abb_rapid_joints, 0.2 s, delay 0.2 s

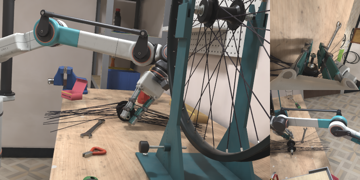R joints -16 69 96 -25 113 -122, 802 118 42, -28 -48 -83, -65 -54 53, 23. Torso joints 18. Camera 1302 -673 275, -52 84 -15, 84 54 10
MoveAbsJ [-15.9,68.9,96.0,-25.0,113.3,-122.4], vmax, fine, tool0;
g_MoveTo 23.2;
Set_torso [18.2];

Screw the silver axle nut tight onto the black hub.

MoveAbsJ [-13.5,52.6,106.9,-15.5,96.2,-118.1], vmax, fine, tool0;
